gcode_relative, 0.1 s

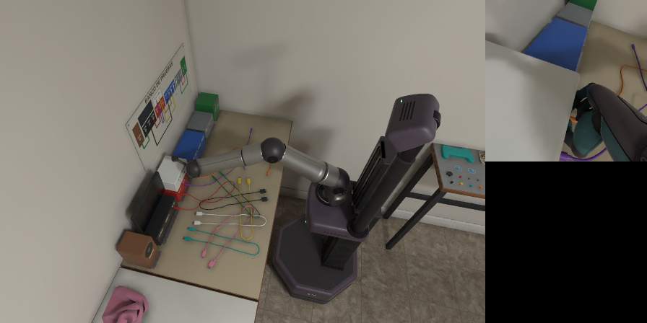R 741 24 31, 36 12 -92, -7 -98 -16, 0, tips 14 37 106, 19 56 109, 7 45 63, -10 43 56, -22 42 51. Base. Camera 287 805 1220, 14 -61 -78, -97 -23 0

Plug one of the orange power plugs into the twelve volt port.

G91 G1 X-0.3 Y0.4 Z-0.1 A0.0 B0.0 C0.1 S0.5
M100 (thumb) -2.8 -11.6 8.0
M100 (index) -2.4 12.4 9.5
